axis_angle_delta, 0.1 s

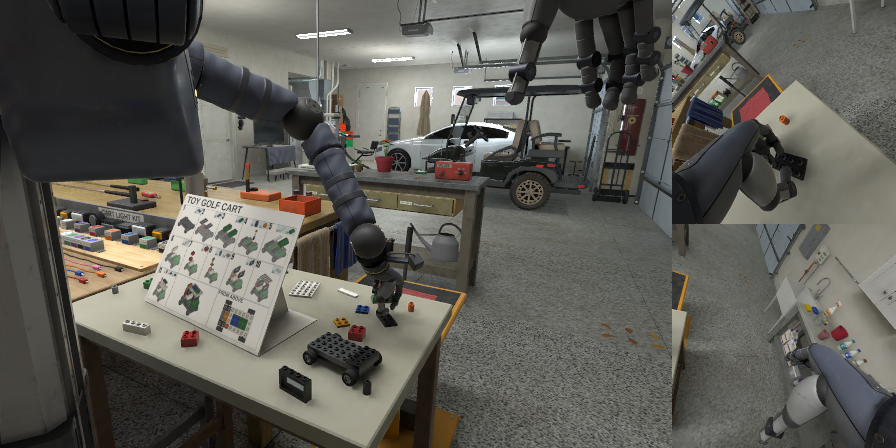R 442 -316 487, 0 0 -100, 100 0 0, 96, tips 15 -12 123, 21 106 124, 4 106 125, -13 107 122, -28 104 102. L 539 129 23, -6 0 -100, -84 -54 5, 10, tips 17 -30 106, 17 -65 108, 7 -44 70, -10 -41 63, -21 -39 58. Base. Camera 83 -595 458, 39 89 -25, 92 -40 1

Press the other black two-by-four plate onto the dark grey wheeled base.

right position: 0.0 0.0 0.0
left position: 0.2 0.4 -0.4; rotation: 0.01 -0.81 0.59 2.5; gripper: 2.0; thumb: 0.0 0.7 0.0; index: -0.1 -0.6 0.0; middle: 0.0 0.0 0.4; ring: 0.0 0.0 0.1; little: 0.0 0.0 0.2
base: 0.0 0.0 0.0
